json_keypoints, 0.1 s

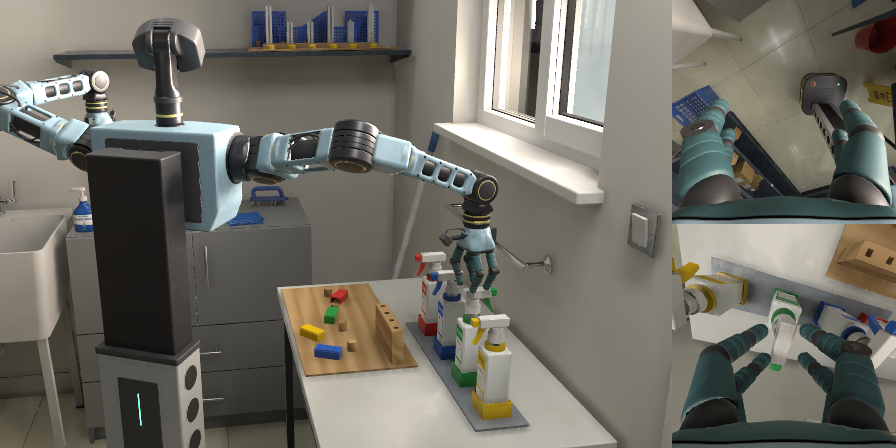R 124 -708 255, 1 0 -100, 72 69 1, 32, tips 18 -24 131, 19 24 131, -19 24 131, -19 -23 131. L 340 409 436, 0 0 -100, 0 -100 0, 112, tips 19 66 131, 19 -66 131, -19 -66 131, -19 66 131. Base. Camera -1424 -888 840, 91 30 -28, 31 -95 0
{"right": {"points": [122.3, -707.5, 375.2, 105.2, -725.7, 255.0, 142.6, -690.1, 255.4], "thumb": [18.5, -23.9, 130.9], "index": [18.6, 24.0, 130.7], "middle": [-18.6, 23.9, 130.9], "ring": [-18.6, -23.5, 130.7]}, "left": {"points": [340.6, 409.4, 556.1, 340.4, 343.6, 436.1, 340.4, 475.3, 436.1], "thumb": [18.6, 66.1, 131.0], "index": [18.6, -66.1, 131.0], "middle": [-18.6, -66.1, 131.0], "ring": [-18.6, 66.1, 131.0]}, "base": [0.0, 0.0, 0.000]}

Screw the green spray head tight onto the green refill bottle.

{"right": {"points": [123.1, -707.6, 378.7, 117.9, -733.6, 258.8, 130.8, -683.3, 258.6], "thumb": [18.5, -24.1, 130.8], "index": [18.6, 23.3, 130.6], "middle": [-18.6, 24.1, 130.9], "ring": [-18.6, -23.9, 130.6]}, "left": {"points": [340.7, 409.4, 556.0, 340.6, 343.5, 436.1, 340.6, 475.2, 436.0]}}
